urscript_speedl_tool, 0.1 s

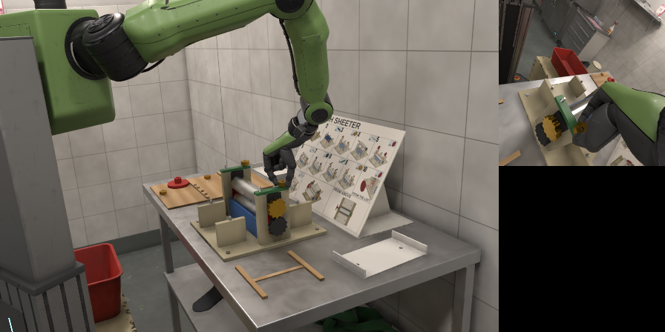R 57 364 1080, 5 100 6, -82 1 57, 9, tips 14 29 124, 16 61 124, 7 44 65, -10 41 57. Base. Camera 533, -2 28 96, 100 6 0

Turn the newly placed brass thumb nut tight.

speedl(in_tool([-0.009, 0.000, 0.002, 0.04, 0.20, 0.65]), a=5)
rq_move(255)
set_thumb([0.000, 0.000, 0.000])
set_index([0.000, 0.000, 0.000])
set_middle([0.000, 0.000, 0.000])
set_ring([0.000, 0.000, 0.000])
set_base([0.000, 0.000, 0.00])
